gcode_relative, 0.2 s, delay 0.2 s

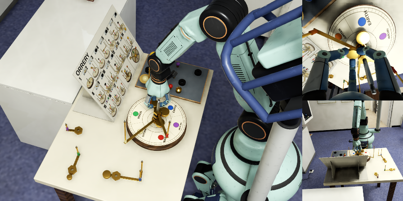R 358 -70 107, 1 5 -100, -58 81 3, 24, tips 0 -20 144, 17 10 144, -18 10 145. Base. Camera 113 698 1265, 19 -54 -82, -92 -38 4

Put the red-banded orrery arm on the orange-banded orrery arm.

G91 G1 X0.0 Y0.0 Z0.0 A0.0 B0.0 C0.0 S9.0
M100 (thumb) 0.0 -5.4 5.7
M100 (index) 5.7 3.8 6.0
M100 (middle) -5.9 2.4 8.3
